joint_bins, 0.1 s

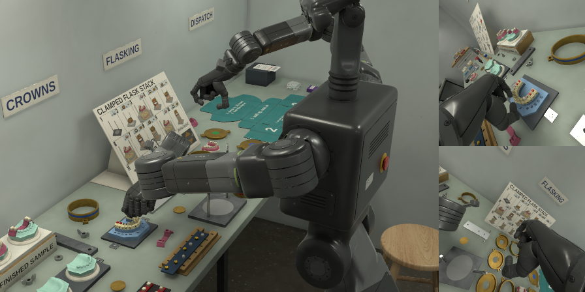R joints 127 53 -118 121 -105 66 -109, 454 -211 301, 0 0 -100, 100 0 0, 28, tips 16 17 107, 16 77 108, 6 43 74, -10 40 66, -21 39 60. L joints 73 4 -96 68 48 -108 136, 516 69 58, 3 7 -100, -33 -94 -7, 5, tips 18 -32 107, 18 -61 108, 6 -43 74, -10 -40 66, -22 -39 59. Torso joints 383. Base. Camera -383 1159 944, 46 -78 -43, -86 -51 0

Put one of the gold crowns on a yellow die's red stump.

128 128 128 128 128 128 128 74 128 128 128 128 128 128 128 128 128 128 128 128 128 128 128 131 143 120 159 128 130 131 14 128 128 128 128 128 128 128 128 128 128 128 128 128 128 128 127 128 128 128
